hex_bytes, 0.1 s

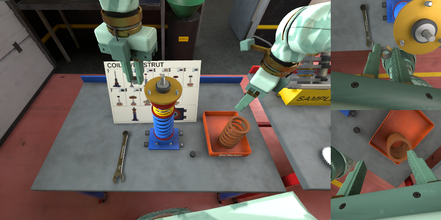R 242 331 292, -8 99 7, 64 -1 77, 70. L -77 247 290, -1 100 1, 96 1 -28, 18. Base. Head -10 53. Camera 639, 0 80 60, 100 0 0

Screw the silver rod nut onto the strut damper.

8008008008008008005D185E8D678C7FE805723FFF800800800800800
